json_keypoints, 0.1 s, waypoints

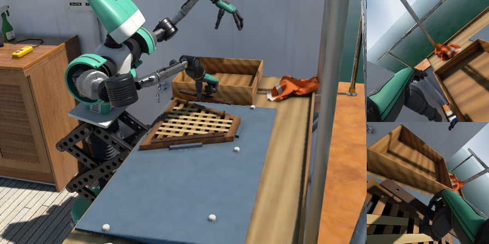R 474 13 931, 4 -2 -100, 35 94 0, 10, tips 18 29 106, 18 64 108, 7 45 64, -10 41 57, -22 41 52. L 462 473 1101, 0 0 -100, -100 0 0, 96, tips 15 12 123, 21 -106 124, 4 -106 125, -12 -107 122, -28 -104 102. Base. Camera 923 -1483 1677, -31 82 -48, 95 32 -6
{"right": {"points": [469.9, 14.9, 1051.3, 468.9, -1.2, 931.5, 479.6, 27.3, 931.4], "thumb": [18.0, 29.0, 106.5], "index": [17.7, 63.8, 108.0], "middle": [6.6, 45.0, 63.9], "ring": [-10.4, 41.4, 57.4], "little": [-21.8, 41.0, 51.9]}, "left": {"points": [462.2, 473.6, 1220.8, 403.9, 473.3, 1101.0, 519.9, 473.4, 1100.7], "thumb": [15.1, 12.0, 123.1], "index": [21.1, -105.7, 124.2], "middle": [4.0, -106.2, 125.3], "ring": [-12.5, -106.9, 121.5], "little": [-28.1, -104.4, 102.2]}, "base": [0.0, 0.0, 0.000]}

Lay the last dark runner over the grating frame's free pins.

{"right": {"points": [469.7, 13.3, 1033.0, 470.0, 2.8, 913.0, 477.2, 21.4, 913.1], "thumb": [18.1, 31.6, 105.6], "index": [18.7, 59.3, 106.6], "ring": [-10.5, 41.6, 57.3], "little": [-21.1, 40.2, 52.4]}, "left": {"points": [461.8, 472.7, 1221.1, 403.8, 472.6, 1101.1, 519.8, 472.6, 1101.1]}, "base": [-0.1, 0.4, 0.000]}
